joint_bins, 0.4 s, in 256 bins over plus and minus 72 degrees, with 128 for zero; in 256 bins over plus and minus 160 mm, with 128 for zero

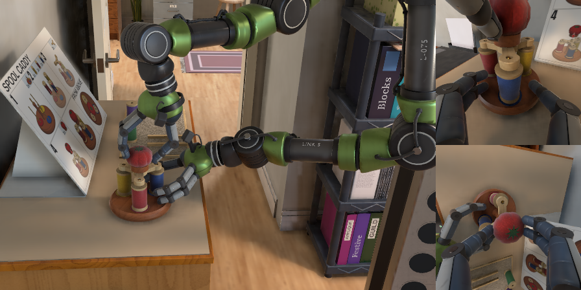R joints -47 53 38 10 -108 28, 544 276 1113, 33 14 -93, 88 32 36, 45, tips 0 -31 144, 12 31 147, -12 31 147. L joints -13 -18 97 -57 -14 157, 524 255 1019, 70 63 -32, 64 -76 -11, 68, tips 0 44 146, 12 -42 146, -12 -41 147. Torso joints 827. Base. Camera 267 1151 1629, 12 -87 -47, -99 -16 5

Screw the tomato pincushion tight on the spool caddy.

128 128 128 143 156 209 61 128 128 128 128 128 128 128 128 128 128 128 128 128 128 128 145 128 128 128 128 128 128 128 127 128 128 128 128 128
